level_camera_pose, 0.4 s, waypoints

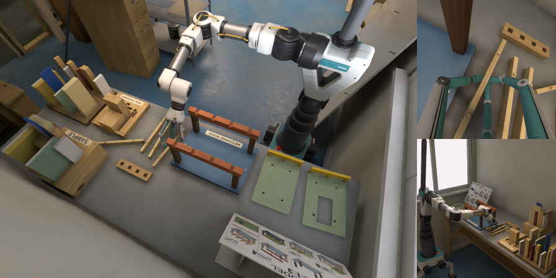R -233 907 516, -31 82 -48, -85 0 53, 6, tips 0 -14 198, 5 5 197, -4 5 198. Base. Camera 927, -4 85 52, 100 5 0
R442727379469582452415500553006t500500500i500500500m500500500 B500500500

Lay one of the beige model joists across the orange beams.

R442722379469582452415500553008t500518494i484488492m517487491
